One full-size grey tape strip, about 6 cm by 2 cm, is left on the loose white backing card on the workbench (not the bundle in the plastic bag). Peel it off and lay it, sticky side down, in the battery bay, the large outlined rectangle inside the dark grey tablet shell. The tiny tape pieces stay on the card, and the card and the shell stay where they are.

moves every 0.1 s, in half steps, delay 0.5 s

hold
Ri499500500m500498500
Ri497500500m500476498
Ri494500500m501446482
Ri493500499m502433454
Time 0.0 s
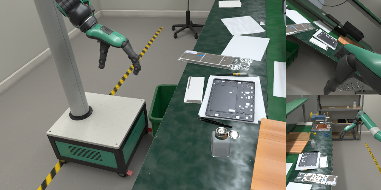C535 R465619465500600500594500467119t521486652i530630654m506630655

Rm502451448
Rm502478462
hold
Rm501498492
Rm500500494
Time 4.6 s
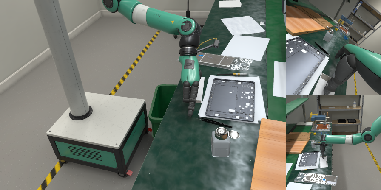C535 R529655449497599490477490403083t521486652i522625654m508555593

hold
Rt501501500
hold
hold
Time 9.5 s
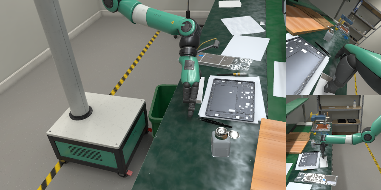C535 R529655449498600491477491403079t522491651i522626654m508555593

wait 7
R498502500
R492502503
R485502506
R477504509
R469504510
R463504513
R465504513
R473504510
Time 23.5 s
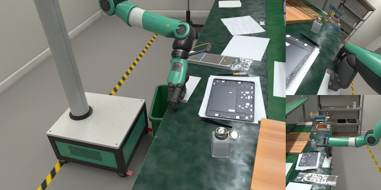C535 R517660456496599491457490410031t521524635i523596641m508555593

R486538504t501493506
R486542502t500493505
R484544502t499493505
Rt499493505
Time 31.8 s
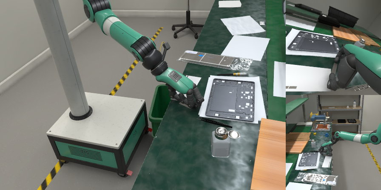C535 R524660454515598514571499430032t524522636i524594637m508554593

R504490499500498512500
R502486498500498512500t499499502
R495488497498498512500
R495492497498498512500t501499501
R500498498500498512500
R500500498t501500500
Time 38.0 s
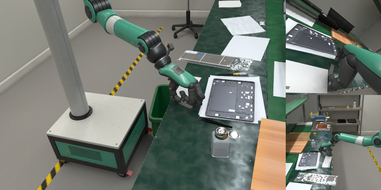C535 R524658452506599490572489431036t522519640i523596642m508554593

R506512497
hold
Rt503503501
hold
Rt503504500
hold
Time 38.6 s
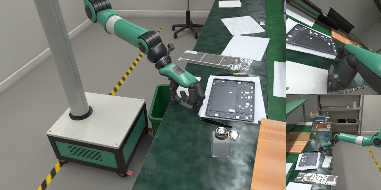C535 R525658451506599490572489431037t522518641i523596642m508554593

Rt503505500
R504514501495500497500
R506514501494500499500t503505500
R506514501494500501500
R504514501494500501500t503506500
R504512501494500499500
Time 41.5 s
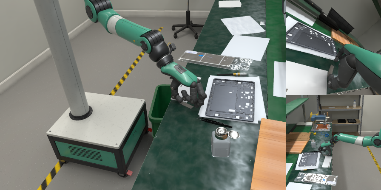C535 R525658451504599486572487432035t524520642i523596642m508554593

R504494497t501505499
R500496500t500501500
Rt500499500
Rt499497501
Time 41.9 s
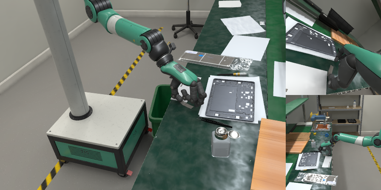C535 R525657451504599486572487432035t524520641i523596642m508554593

Rt499497501
R500500500t499497500
Rt498497500
hold
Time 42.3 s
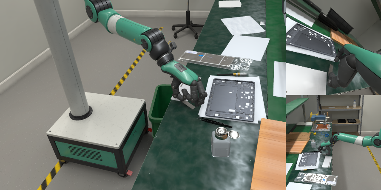C535 R526656451504599486572487432030t524525640i523596642m508554593

hold
Rt499499499
R502492498500502500500
R505474495500510500500t499499499
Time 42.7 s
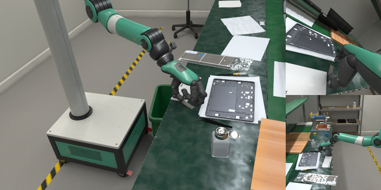C535 R526656451504599486572487432033t523521640i523596642m508554593

R515458494500516500500
R530452496500518500500
R548460499500520500500
R566480509500520500500
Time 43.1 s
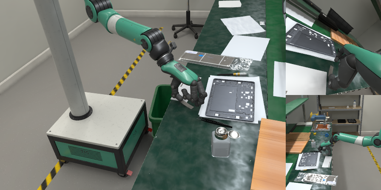C535 R526656451504599486571487431034t522520640i523596642m508554593

R579496517500518502500
R584500521500518502500t500501500
R579502519500518500500
R571510516498520498500
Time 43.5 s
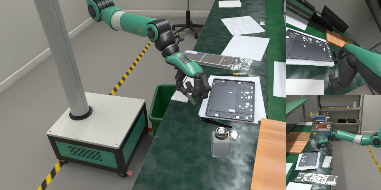C535 R532646450502599485561487422035t521520639i523596642m508554593

R560520512498520498500
R546530508500518500500
R529528504500514500500
R514514502500508498500t501500499
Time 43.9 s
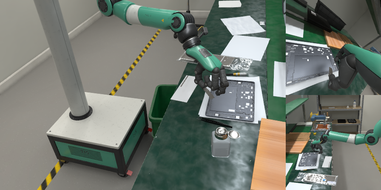C535 R550646454499599486549488414034t521521639i523596642m508554593

Rt501500500
R498500500500500500500
hold
hold
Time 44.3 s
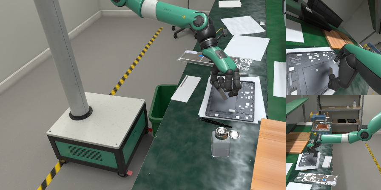C535 R560652456497599485537487408034t521521639i523596642m508554593

hold
hold
R500502500
R500506500t500499500
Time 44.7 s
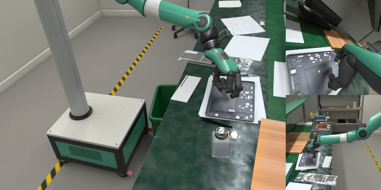C535 R561652456498599485536487407034t522521639i523596642m508554593

R500510502
R500510502
R500510500
R500510500
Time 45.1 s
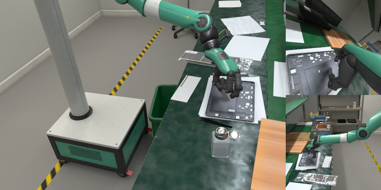C535 R561652456497599485536487407034t522521639i523596642m508554593

R500510500
R498512502t499500499
R498510502
R500510502
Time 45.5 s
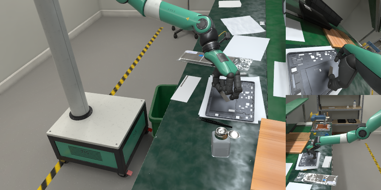C535 R561655456497599485536487407035t522520639i523596642m508554593

Rt500501500
hold
hold
hold
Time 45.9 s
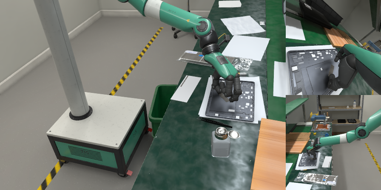C535 R560657456497599485536487407035t521520638i523596642m508554593

Rt501500500
hold
hold
Rt501499501
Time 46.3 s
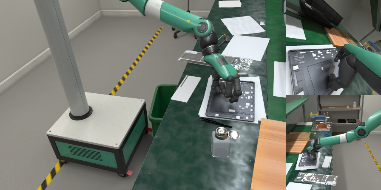C535 R561658457497599485536487407033t521522638i523596642m508554593

hold
Rt501500500i500499498
Rt502506495i502494493
Rt502509495i502489494
Rt502501500i500499501m500500499
Rt501502499i500499499m500499496
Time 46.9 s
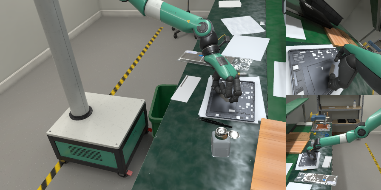C535 R561658457497599486536487407033t522522638i523596642m508554593

Rt501503498i500498497
Rm500500496
Rt501505498i501495498m500500496
Rm500500496
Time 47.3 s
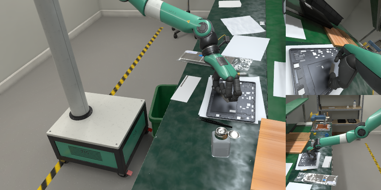C535 R561658457497599486536487407023t523528634i525588636m508554593

Ri500498500m500500496
Rt500502500i500499500m500500496
Rt499498501i499502501m500500499
Ri500501501m500501508
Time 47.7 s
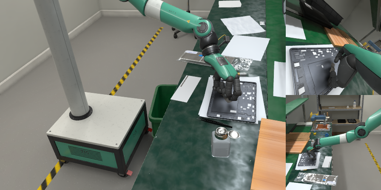C535 R561658457498599485536487407020t524530633i525587634m508554589

Rt499497501m500500508
Rm500500508
Rt500498501m500500503
R500498500
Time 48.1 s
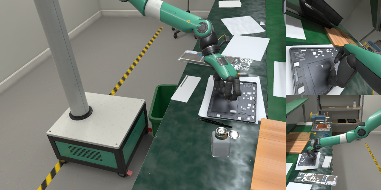C535 R561658457498599485536487407015t525533632i526584634m508554583

hold
hold
Rt500501499
Rt499501499
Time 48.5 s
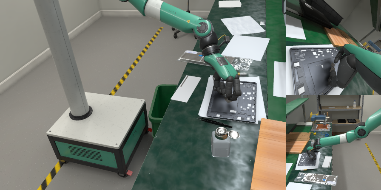C535 R561658457498599485536487407018t524531633i526585635m508554592

R498500500502500500500
R498502502506500499500
R497504505508500501500
R497504505508500501500
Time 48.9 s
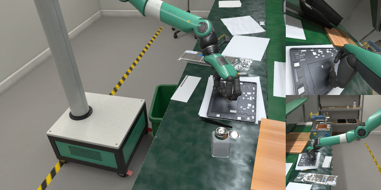C535 R561658456498599485536487407020t524530634i526585635m508554593

R498504502510500499500
R498506502510500499500
R498506502512500498500t500501500
R500506502512500500500
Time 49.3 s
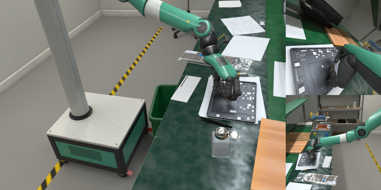C535 R560658457498599488536490407019t524531633i526585635m508554593

R500506500510500501500
R498506500508502499500
R496506501506500499500t501501500
hold
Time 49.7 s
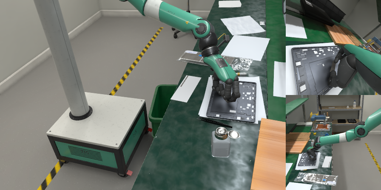C535 R560660458498600496536497407018t524531633i526585635m508554593

Ri499501502
hold
Rt501500500i499503502
R497510505t501494501i498508501
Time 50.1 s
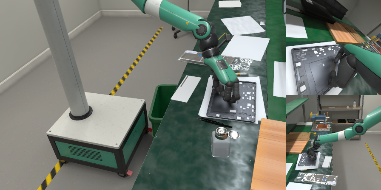C535 R560660458499600502535502406018t523531633i526585634m508554593

R497512505t501493501i498509501
R495512507i498510502
R493512509t501494500i498509503
Rt501494499i498508503
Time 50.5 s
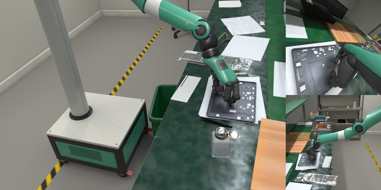C535 R560660458499600503536503407019t524530634i525585634m508554593

R495512507
Rt500498500i498507504
Rt499502500
hold
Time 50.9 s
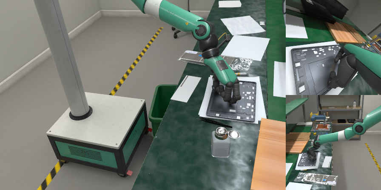C535 R560660459499600503536503407024t524528634i525589633m508554593

hold
R493502505502502502500t500503500i500499502
R493494505500502500500t500505500i500496501
R496492501498500498500
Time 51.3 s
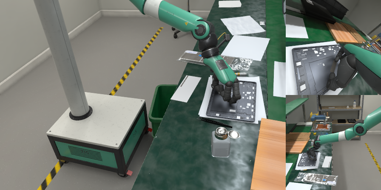C535 R560660459500600502536502407030t525523633i525592634m508554593

R499490496497500496500t500504500
R499498496497500494500i501495500
R500506498
R502508498t500502500
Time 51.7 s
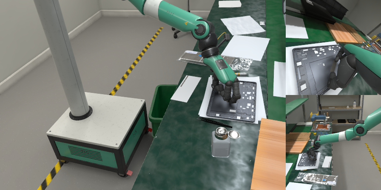C535 R560659459500600502535502406027t524526633i524593636m508554593

R502510498t500500499i500498499
R500510500t501505499i501494498m500500497
R498508500t500498500i500499500m500501500
Rt500502500i500497500m500500498
